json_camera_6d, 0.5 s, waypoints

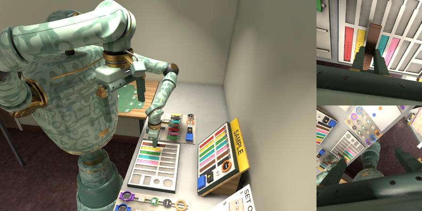R -87 3 549, 3 85 53, -64 43 -64, 110. L -17 208 1133, 1 83 55, -17 55 -82, 21. Base. Camera 885, -1 -84 -55
{"right": {"position": [-0.087, 0.003, 0.549], "rotation": [0.772, 0.316, -0.552, -0.635, 0.430, -0.642], "gripper": 0.110}, "left": {"position": [-0.017, 0.208, 1.133], "rotation": [0.985, 0.086, -0.148, -0.171, 0.547, -0.820], "gripper": 0.021}, "base": [0.000, 0.000, 0.000]}

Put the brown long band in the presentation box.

{"right": {"position": [-0.087, 0.003, 0.549], "rotation": [0.772, 0.317, -0.552, -0.635, 0.430, -0.641], "gripper": 0.110}, "left": {"position": [-0.061, 0.288, 1.070], "rotation": [0.985, 0.086, -0.149, -0.171, 0.542, -0.823], "gripper": 0.011}, "base": [0.000, 0.000, 0.000]}
